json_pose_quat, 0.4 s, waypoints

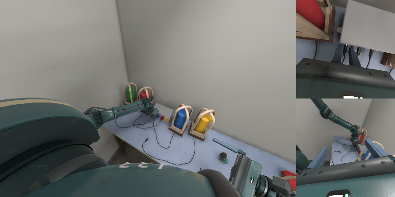R 331 -85 274, 14 99 -7, 90 -10 43, 110. L 553 276 52, 43 0 -90, 0 -100 0, 19. Base. Head 31 42. Camera 101 43 674, 64 39 -67, 52 -85 0
{"right": {"position": [0.331, -0.085, 0.274], "rotation": [0.321, -0.432, -0.590, -0.601], "gripper": 0.110}, "left": {"position": [0.553, 0.276, 0.052], "rotation": [0.000, 0.976, 0.001, 0.219], "gripper": 0.019}, "base": [0.000, 0.000, 0.000], "head": [0.547, 0.732]}

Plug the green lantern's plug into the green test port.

{"left": {"position": [0.546, 0.277, 0.055], "rotation": [-0.002, 0.976, 0.003, 0.219]}}
